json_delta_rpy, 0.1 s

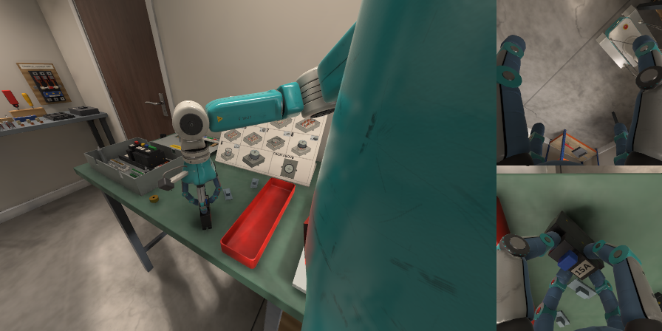R 394 -311 66, 1 1 -100, 70 -71 0, 44, tips 0 -34 123, 16 0 123, 0 23 123, -18 0 123. L 493 218 447, 0 0 -100, 0 -100 0, 126, tips 0 73 123, 73 0 123, 0 -73 123, -73 0 123. Base. Head -60 30. Camera 121 -78 367, 43 -75 -50, -87 -50 0

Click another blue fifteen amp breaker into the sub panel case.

{"right": {"grip": 0.20, "thumb": {"thumb_x": 0.0, "thumb_y": 9.6, "thumb_z": -12.3}, "index": {"index_x": -5.9, "index_y": 0.0, "index_z": -20.6}, "middle": {"middle_x": 0.0, "middle_y": -7.3, "middle_z": -18.6}, "ring": {"ring_x": 5.7, "ring_y": 0.0, "ring_z": -20.5}}}
